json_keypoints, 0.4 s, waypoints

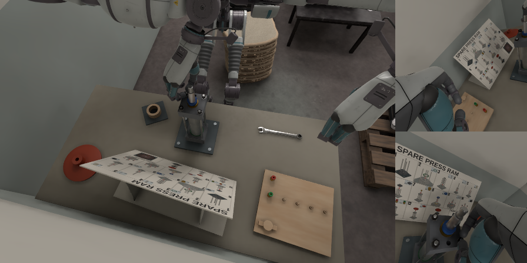R 610 -51 241, 0 0 -100, 80 -60 0, 0, tips 23 44 134, 27 71 136, 9 54 88. L 722 349 304, 0 0 -100, -79 61 0, 4, tips 24 -41 133, 26 -76 135, 9 -54 93. Base. Camera 999 88 789, -42 -13 -90, -16 98 -6
{"right": {"points": [610.0, -51.1, 361.0, 602.2, -45.4, 241.0, 618.2, -57.5, 241.1], "thumb": [23.0, 43.8, 133.7], "index": [26.9, 71.2, 136.4], "middle": [9.0, 54.1, 87.8]}, "left": {"points": [722.2, 348.5, 423.6, 712.8, 356.0, 303.6, 731.6, 341.4, 303.6], "thumb": [23.8, -41.0, 133.1], "index": [26.5, -76.2, 135.4], "middle": [8.8, -54.2, 93.0]}, "base": [0.0, 0.0, 0.000]}

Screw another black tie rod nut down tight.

{"right": {"points": [608.5, -50.8, 361.0, 602.4, -43.6, 241.0, 614.0, -59.9, 241.1], "thumb": [25.7, 53.6, 129.7], "index": [28.7, 61.3, 131.5], "middle": [9.0, 54.2, 85.9]}, "left": {"points": [722.9, 348.0, 424.2, 713.7, 355.4, 304.2, 731.7, 341.2, 304.2], "thumb": [23.3, -40.6, 132.8], "index": [26.1, -75.7, 135.5], "middle": [8.8, -54.2, 93.1]}}
